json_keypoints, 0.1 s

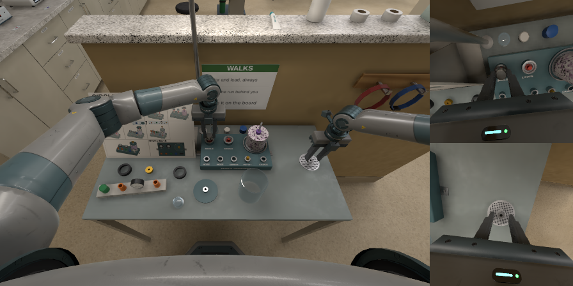R 541 -442 42, 0 0 -100, 0 -100 0, 42. L 630 24 94, 0 0 -100, 0 -100 0, 31. Base. Head 0 55. Camera 129 -2 750, 57 0 -82, 0 -100 0
{"right": {"points": [540.9, -442.3, 162.5, 541.4, -410.8, 42.6, 541.3, -473.1, 42.4]}, "left": {"points": [630.1, 23.9, 213.7, 630.2, -1.2, 93.6, 629.9, 50.1, 93.9]}, "base": [0.0, 0.0, 0.000], "head": [0.002, 0.959]}

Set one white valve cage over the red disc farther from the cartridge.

{"right": {"points": [541.1, -441.9, 162.7, 541.6, -410.4, 42.8, 541.5, -472.7, 42.6]}, "left": {"points": [630.2, 24.9, 213.7, 630.2, 0.5, 93.6, 630.0, 50.5, 93.8]}, "base": [0.0, 0.1, 0.001]}
